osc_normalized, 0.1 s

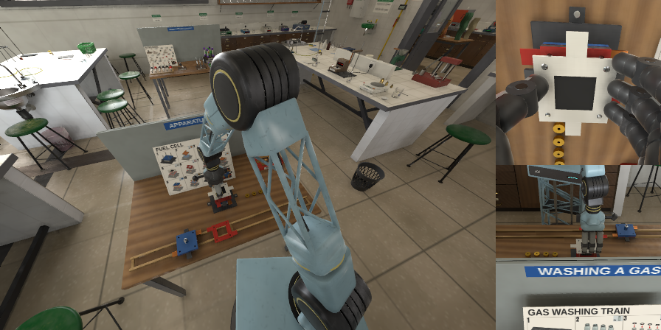R 552 349 897, 1 1 -100, 95 31 1, 63, tips 0 -44 176, 30 42 178, 0 42 178, -30 42 178. Camera 20 201 1644, 69 -2 -73, -3 -100 0

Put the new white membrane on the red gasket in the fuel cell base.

[0.000, 0.001, -0.029, 0.000, 0.000, 0.000, 0.36, 0.000, 0.000, 0.000, 0.000, 0.000, 0.000, 0.000, 0.000, 0.000, 0.000, 0.000, 0.000]
